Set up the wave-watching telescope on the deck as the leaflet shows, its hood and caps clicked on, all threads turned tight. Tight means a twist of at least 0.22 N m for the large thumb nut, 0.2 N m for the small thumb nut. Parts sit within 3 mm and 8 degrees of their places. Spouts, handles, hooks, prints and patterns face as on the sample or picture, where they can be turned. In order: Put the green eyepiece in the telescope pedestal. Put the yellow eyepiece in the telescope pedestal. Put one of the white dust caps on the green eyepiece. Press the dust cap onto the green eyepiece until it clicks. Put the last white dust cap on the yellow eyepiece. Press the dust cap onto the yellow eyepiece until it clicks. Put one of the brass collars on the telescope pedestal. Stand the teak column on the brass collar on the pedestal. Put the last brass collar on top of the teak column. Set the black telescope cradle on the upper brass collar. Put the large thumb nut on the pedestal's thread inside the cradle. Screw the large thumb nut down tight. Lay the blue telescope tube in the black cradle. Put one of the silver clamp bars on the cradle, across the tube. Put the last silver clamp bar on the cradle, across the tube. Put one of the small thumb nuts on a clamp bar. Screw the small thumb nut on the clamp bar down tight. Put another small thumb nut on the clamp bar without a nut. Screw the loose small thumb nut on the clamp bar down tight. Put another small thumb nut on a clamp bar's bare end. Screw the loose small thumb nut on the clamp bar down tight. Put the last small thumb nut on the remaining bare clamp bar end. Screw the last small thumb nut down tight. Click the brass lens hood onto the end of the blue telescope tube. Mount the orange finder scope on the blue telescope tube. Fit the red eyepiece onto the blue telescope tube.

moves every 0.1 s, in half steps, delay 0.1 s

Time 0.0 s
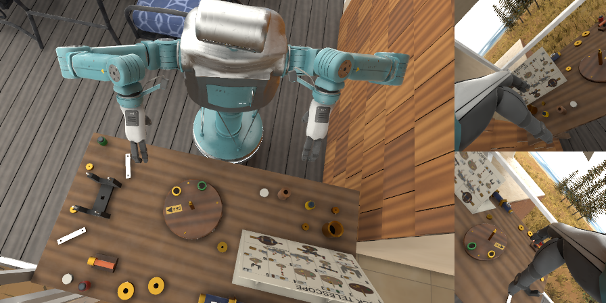C571 R441697325500600500496500400096t515488623i521606624m504606625e386683382 L556688325500600500504500600096t515512623i521394624m504394625e617674374

hold
Rm500498500
Ri498500500m500481499
Ri496500500m500456485
Ri495500500m501445462
Rm502458456
Ri498500500m502482468
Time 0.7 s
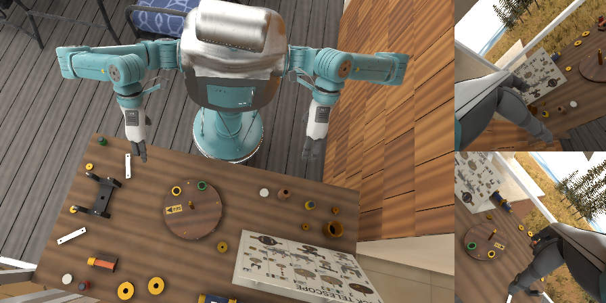C571 R441697325500600500496500400081t515488623i518606624m504562610e386683382 L556688325500600500504500600096t515512623i521394624m504394625e617674374

hold
Rm500499493
hold
R501496502m500500497 L501496502
R501484502e501500488 L499484503e496500486
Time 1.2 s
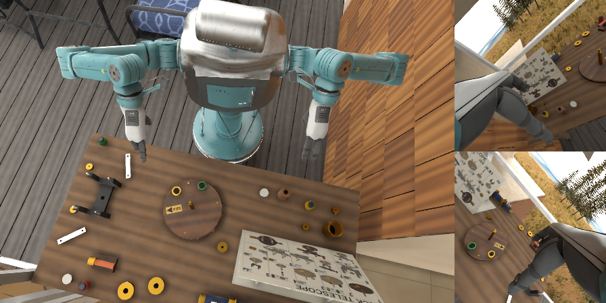C571 R441697324500600500496500400072t515488623i516605624m506544576e386683382 L556688325500600500504500600096t515512623i521394624m504394625e617674374

R500468504e505494482 L500468504e495494478
R499456503498500501500e507482486 L501456502498500501500e492482482
R499448503e510474489 L502448504e489474485
R501442502e513468490 L499444503e485468487
R500446500e512464492 L500446500e485466491
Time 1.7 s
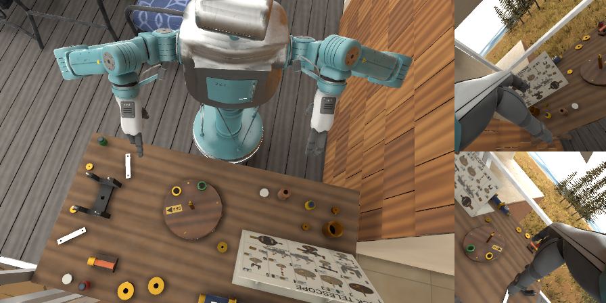C571 R441686325500600499497499400072t515488623i516605624m506544574e388680379 L556677326500600499504501600096t515512623i521394624m504394625e616670371

R500452500e510466498 L499452498e489466496
R500458500e508468499 L500458500e490468498
R499460498e508470499 L500462500e493470499
R499462498e508470499 L499462498e492470497
R502460499e508468499 L499458498e490466498
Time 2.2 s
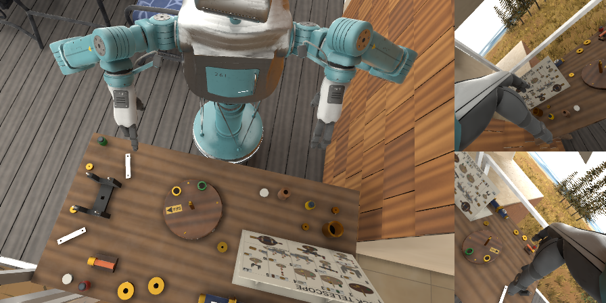C571 R441674325500600499496499400072t515488623i516605624m506544574e390671378 L556666326500600499504501600096t515512623i521394624m504394625e613662369

R502458499e510468498 L499458498e490468498
R499462498e509472496 L502462499e490472498
R499466498e509476496 L501468497e491476495
R499466498e509476496 L499466498e490476493
R501470497502500499500e509478496 L499470498502500499500e490478493
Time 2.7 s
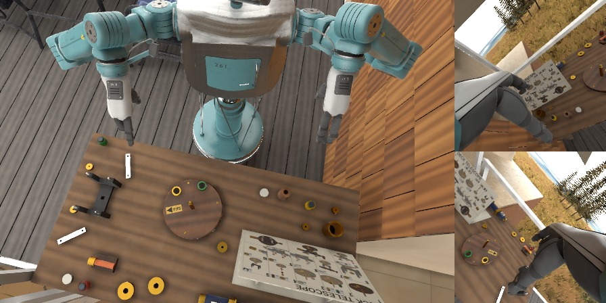C571 R441664325500600499496499400072t515488623i516605624m506544574e393663377 L556656325500600500504500600096t515512623i521394624m504394625e611655369

R501482497e507490492 L501482497e489488490
R501496497e507504490 L500496496e492506488
hold
hold
hold
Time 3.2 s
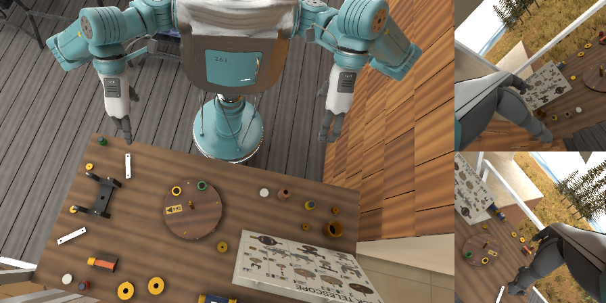C571 R441662324500600500496500400072t515488623i516605624m506544574e395662376 L556653324500600501504499600096t515512623i521394624m504394625e609653366

hold
R493508503500490500500t500502500i500499500e486504513
R482522508500480500500t500507501i499493501e470516527
R462546517500470500500t500512501i500489501
R445568525500464500500t500515501i500485501
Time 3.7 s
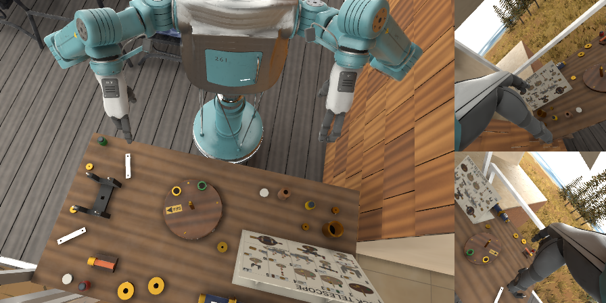C571 R439665326500600500506500400065t515492624i515601625m506544574e392663378 L557653325500600500504500600096t515512623i521394624m504394625e609653367

R434580530500460500500t500513500i500486500
R431584533500460500500t500513500i500487500
R431584533500460500500t500508500i500493500
R431586533500460500500t500516499i500487499m500500499
R431586533502460499500t500502500i500498500m500499500
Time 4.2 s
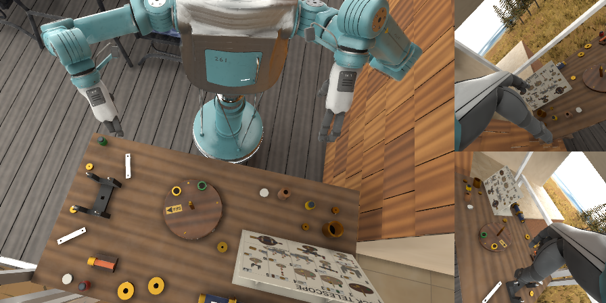C571 R422686333500600500540500408037t515511624i515582625m506544574e376677400 L556653325500600500504500600096t515512623i521394624m504394625e609653366

R431586533502460499500t500503500i500498500
R433586532500460500500t501513498i502485498m500500499
R433588530500460500500t499500500i500499500m500501500
R433588530500460500500t499498500
R433588530500458500500m500500501
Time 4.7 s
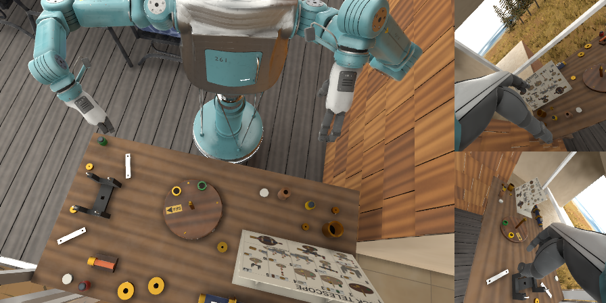C571 R405708342501600500569500428022t515521624i516571625m506544574e371677423 L556653325500600500504500600096t515512623i521394624m504394625e609653367

R435588531499458503500t500497500
R435590531499460503500
R437592531501460502500
R439592530500458500500
R440594527500458500500
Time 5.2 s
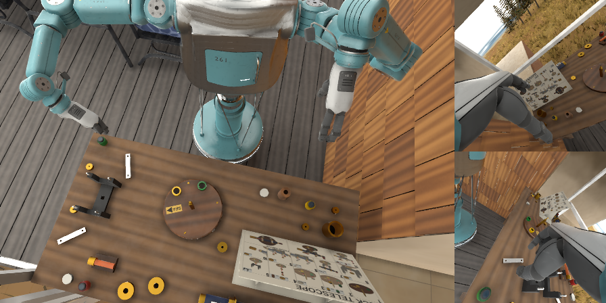C571 R388732349500600500590500457029t515516624i515577625m506544575e371676427 L556653325500600500504500600096t515512623i521394624m504394625e609653367

R442594526499460503500
R448596526499460503500
R455592522501462502500
R471572513501470502500
R487548506501480502500
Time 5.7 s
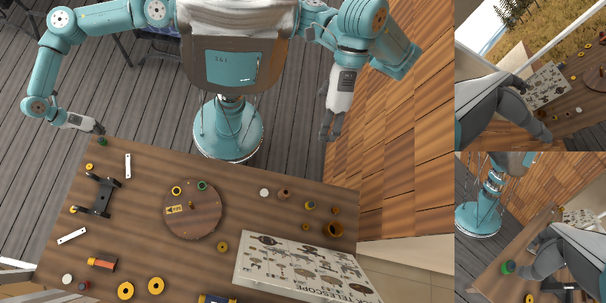C571 R374756356501600500599499490029t515516624i515577625m506544575e372686418 L556653325500600500504500600096t515512623i521394624m504394625e609653367

R496524502
hold
hold
hold
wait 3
R501516497e501500488
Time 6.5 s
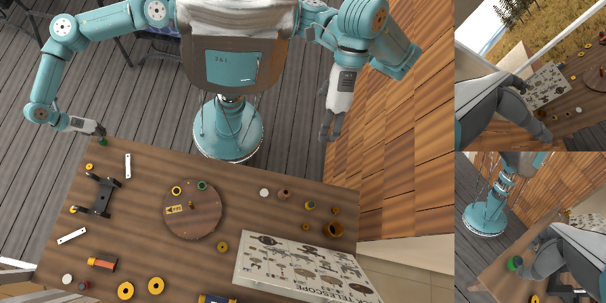C571 R373760356500600500600500496029t515516624i515577625m506544575e373690415 L556653325500600500504500600096t515512623i521394624m504394625e609653366

R501534493497498499500
R503544492
R501548497500500500500t500503500i499498500
R500544500t500509500i499493500
R500536500t500512500i500489500
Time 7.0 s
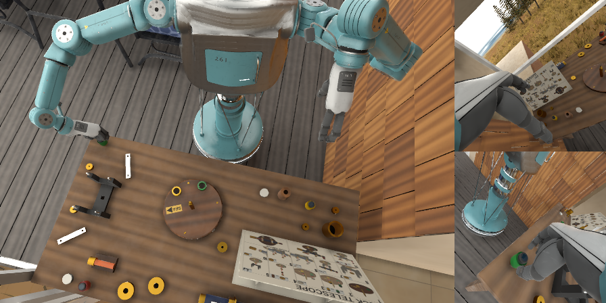C571 R374768355500600500600500497029t515517624i515577625m506544575e374693411 L556653325500600500504500600096t515512623i521394624m504394625e609653367

R502520499t500511500i500489500
R500508500t501501500i501498500m500500499
R500502500t501504499i501495499m500500497
Rt501510497i502490497
Ri501489497m500500497
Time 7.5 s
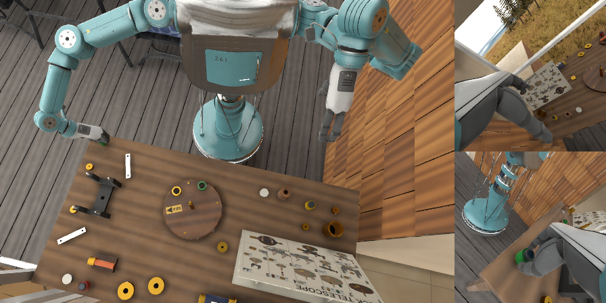C571 R374773355500600500600500496016t515525624i515569625m506544573e375695410 L556653325500600500504500600096t515512623i521394624m504394625e609653367

Rt500512497i501488497m500500497
Rm500500497
R500488500m500500497
R500468500t501512497m500500497
R507460497
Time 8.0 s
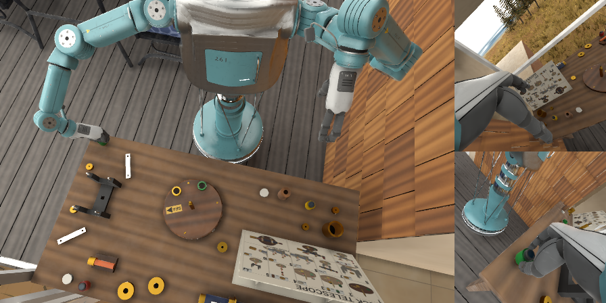C571 R374772355500600500600500496015t515526624i515568625m506544568e375695410 L556653325500600500504500600096t515512623i521394624m504394625e609653367

R522466490m500500497
R546476480500498500500
R571478468m500500497
R589478460500498500500
R598478458499498498500
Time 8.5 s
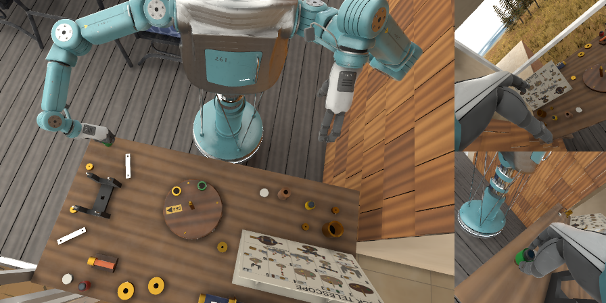C571 R385764350500600500600500497014t515526624i515568625m506544564e374691412 L556653325500600500504500600096t515512623i521394624m504394625e609653367

R599480458499498498500m500501499
R600482455499498498500
R599482456500498500500e514510459
R599484456500498500500e518510452
R599484456500498500500e523512448
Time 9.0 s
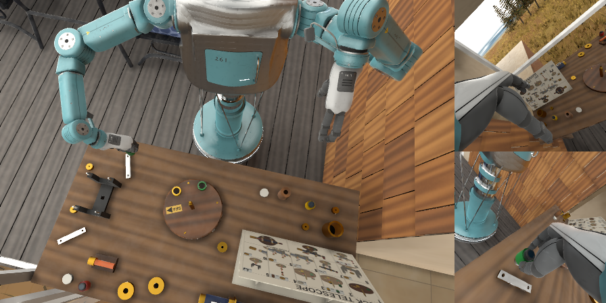C571 R410759339500600500600500499015t515526624i515568625m506545563e376694405 L556653325500600500504500600096t515512623i521394624m504394625e609653367

R601484457499498498500
R601486457499498498500
R600488455500498500500 L500500500
R600488455500498500500
R599490456500496500500
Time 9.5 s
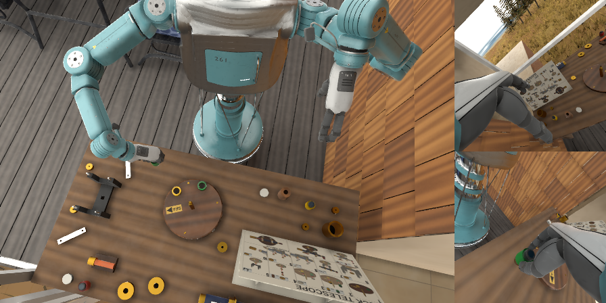C571 R437756328500600500600500501015t515526624i515568625m506545563e384698390 L556653325500600500504500600096t515512623i521394624m504394625e609653367

R599492456e555506436
R601496457e559504436
R600500455497498499500e565506440
R600504455
R593510458
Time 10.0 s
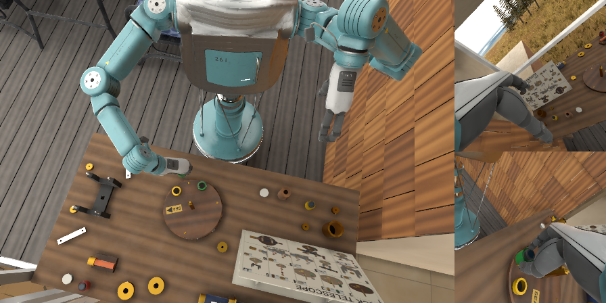C571 R463755316500600500600500504015t515526624i515568625m506545563e399701373 L556653325500600500504500600096t515512623i521394624m504394625e609653366

R583518465500498500500
R558526474
R531530486
R509526496
R500514500
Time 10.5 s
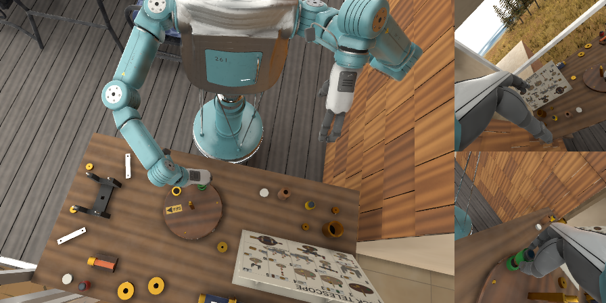C571 R478761310500600500600500505015t515526624i515568625m506545563e416704364 L556653325500600500504500600096t515512623i521394624m504394625e609653367

hold
hold
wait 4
R500502500
R499506498
R499508498502500499500
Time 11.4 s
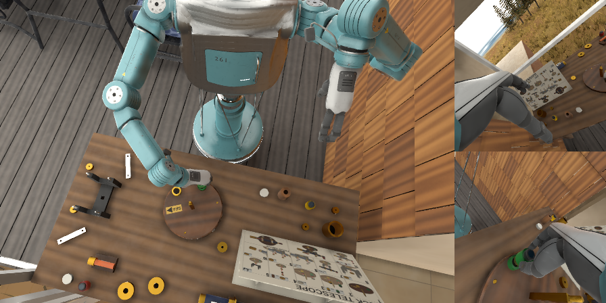C571 R478762310500600499600500505015t515526624i515568625m506545563e416705364 L556653325500600500504500600096t515512623i521394624m504394625e609653367

R499510498
R500510500
R500512500
R500510500
R500510500
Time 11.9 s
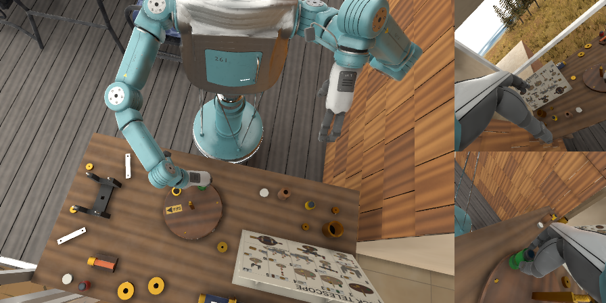C571 R478764309501600500600499505015t515526624i515568625m506545563e417706364 L556653325500600500504500600096t515512623i521394624m504394625e609653367

R500510500
R500512500
R500510500
R500510500
R500508500
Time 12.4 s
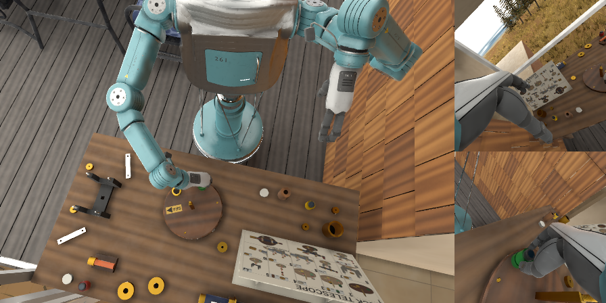C571 R478767309500600500600500505015t515526624i515568625m506545563e418707365 L556653325500600500504500600096t515512623i521394624m504394625e609653367

hold
R500500500
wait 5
Rt501508498i501492498
R501502502t500502500i500498500
Rt500499500i500501500
R500500500t500499500i500501500
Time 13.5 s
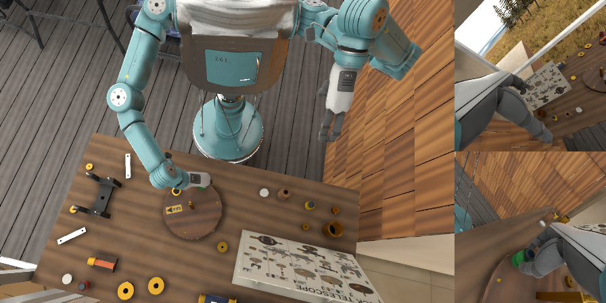C571 R478768309500600500600499505016t515526624i515568625m506545563e418708365 L556653325500600500504500600096t515512623i521394624m504394625e609653367

Rt500498500i500502500
R500494500t500498500i500502500
R500480500t500494500i500506500m500499502
R500464500m500499506
R500458500t500495500m500498507
R500462500m500499507
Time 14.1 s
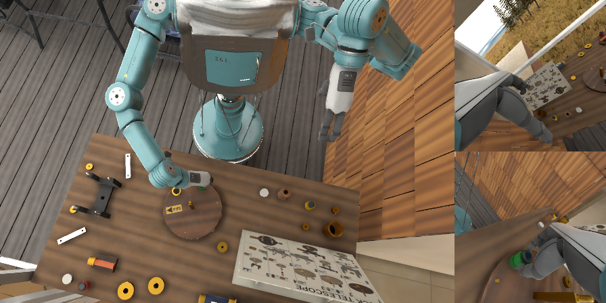C571 R478764309500600500600500505024t515520624i515574625m506544565e417706364 L556653325500600500504500600096t515512623i521394624m504394625e609653367

R499476498m500500506
hold
hold
hold
Lm500501500
Li498500500m500515500
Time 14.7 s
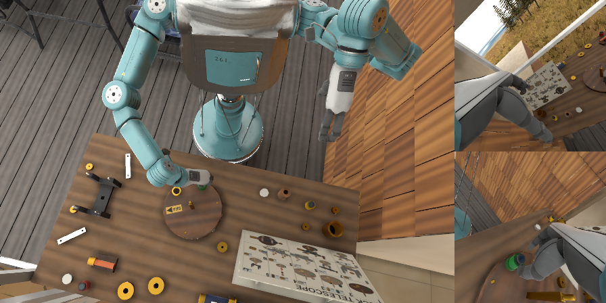C571 R478759309500600500600500505027t515518624i515576625m506543574e416704364 L556653325500600500504500600096t515512623i521394624m504394625e609653367

Li496500500m500547485
Li495500500m501555465
Lm502542453
Li498500500m502518464
hold
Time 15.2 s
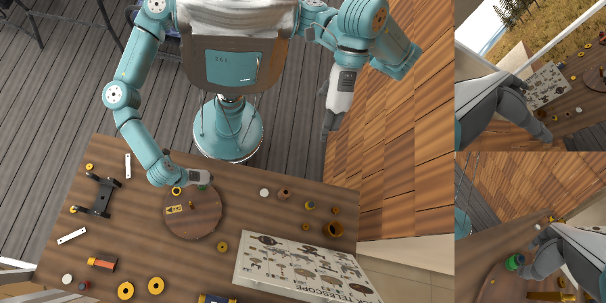C571 R478759309500600500600500505027t515518624i515576625m506543574e416704364 L556653325500600500504500600074t515512623i516395624m505451593e609653367

hold
hold
R490494507500508500500 Lm500500499
R477486512500520500500
R451470522500530500500
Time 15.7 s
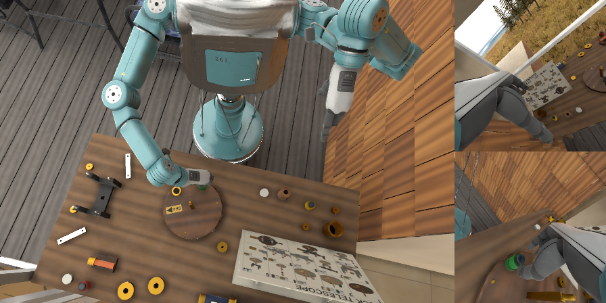C571 R477758310500600500600500503027t515518624i515576625m506543574e415704365 L557653325500600500504500600072t515512623i516394624m506456575e609653367

R429456532500536500500
R415446540500538500500e401466567
R412444544500538500500e406460573
R410442543502538499500e416458577
R410444543502538499500
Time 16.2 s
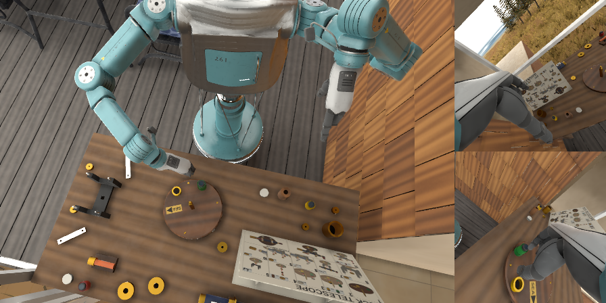C571 R460747318500600499596500472027t515518624i515576625m506543574e393698379 L556653325500600500504500600072t515512623i516394624m506456574e609653367

R410446543500538500500
R408450544500538500500
R406452544502538499500
R406456544502538499500
R404464545503538501500
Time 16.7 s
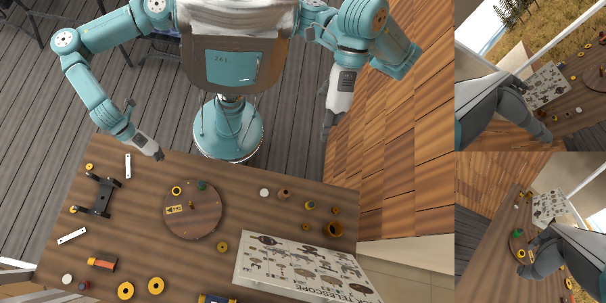C571 R436733329500600499581499441027t515518624i515576625m506543574e376688401 L556653325500600500504500600072t515512623i516394624m506456574e609653367

R402472546501538502500
R407482542500538500500
R418490537500538500500
R446498526502532499500
R473500512502522499500
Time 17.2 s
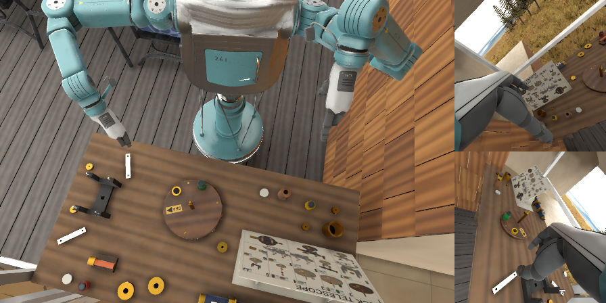C571 R412727340500600499556499417027t515518624i515576625m506543574e371677425 L556653325500600500504500600072t515512623i516394624m506456574e609653367

R491502504500512500500
hold
hold
hold
B502498501
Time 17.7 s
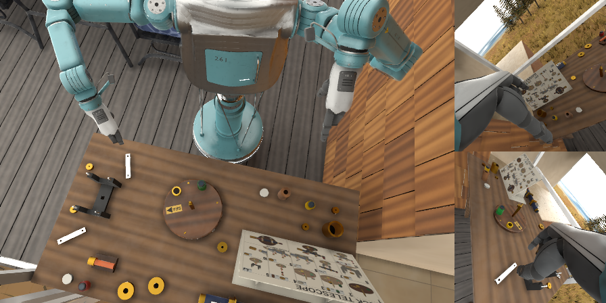C571 R408727342500600500547499412027t515518624i515576625m506543574e371675430 L556653325500600500504500600072t515512623i516394624m506456574e609653367

B508492503
B517484507
B527476510
B535470513
B541464515
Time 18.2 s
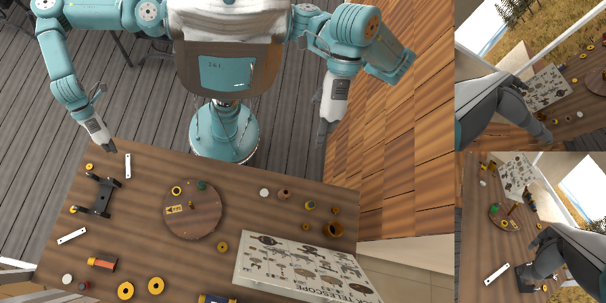C571 R404727334500600499548499413027t515518624i515576625m506543574e365676421 L552652320500600500502500600072t515512623i516394624m506456574e604653362

R499500498 B545460517
B548458519
B549458519
B548459518
B544461517
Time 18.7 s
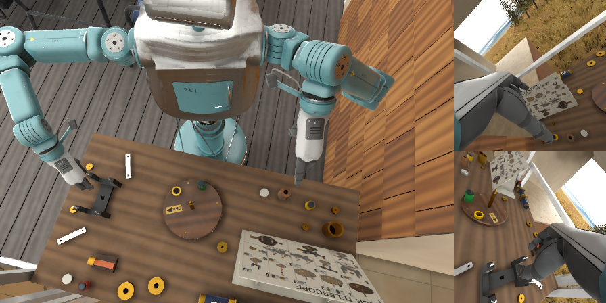C571 R389727303501600500554499416027t515518624i515576625m506543574e344676387 L538653298500600500496500600072t515512623i516394624m506456574e587653344

B539465515
B533471513
B525477510
B516485507
B507493503
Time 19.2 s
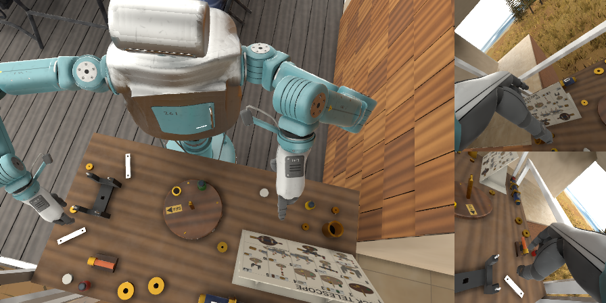C571 R378727275501600500559500419027t515518624i515576625m506543574e329676359 L527653279500600501490499599072t515512623i516394624m506456574e574652329

hold
hold
hold
hold
hold
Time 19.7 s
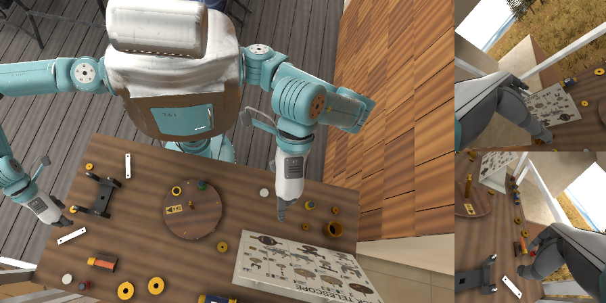C571 R378727275500600500559499419027t515518624i515576625m506543574e328676356 L527652279500600500490500599072t515512623i516394624m506456574e572652328

hold
L505510502500510500500t500498500i500501500e514506511
L512522503500522500500t500493502i500507502e530518522
L528544505500530500500t500488501i500511501
L541566508500536500500t500485501i500515501
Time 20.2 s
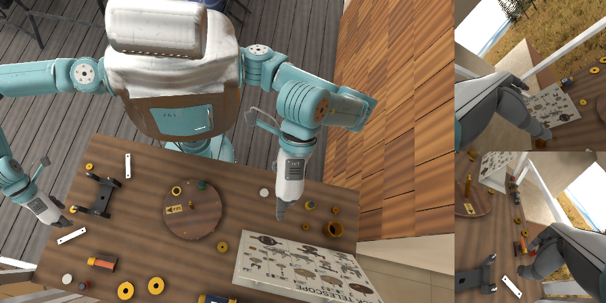C571 R377727274501600500559499419027t515518624i515576625m506543574e328676356 L528656279500600500500500600066t515508624i516399625m506456574e575654330

L551582510500540500500i500512500
L553586511500540500500t500490500i500512500
L554588513500540500500t499489500i499512500
L552588514500540500500t500495500i500504500
L553588511500540500500t501479497i501519497m500500498
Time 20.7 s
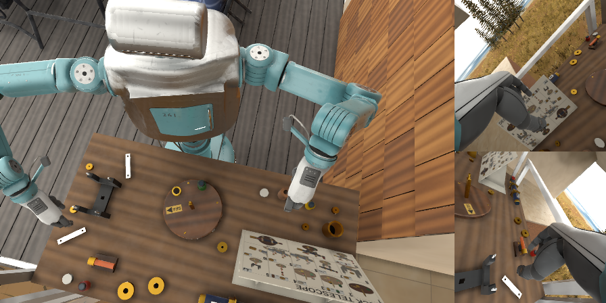C571 R378727274501600500559499419027t515518624i515576625m506543574e328676356 L541677282501600500534500594036t515489625i515420626m506456574e589671343

L553588511500540500500t500499500i500503500m500501500
L553588511500540500500t500498500
L553588511500540500500m500500501
L553588511500540500500
L551590512500540500500
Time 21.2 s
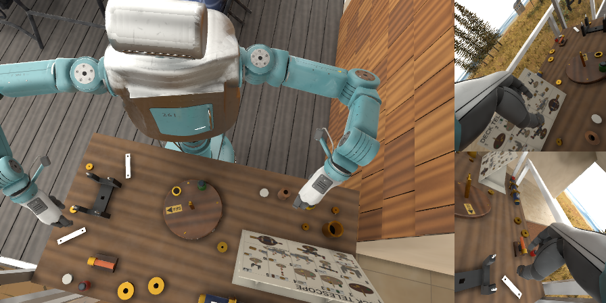C571 R378727274501600500559499419027t515518624i515576625m506543574e328676356 L555700285500600500565500576028t515483625i515423625m506457574e596680361

L551590510500540500500
L551590510500540500500
L551590510501540497500
L551590510501540497500
L548592509499542498500e495518485
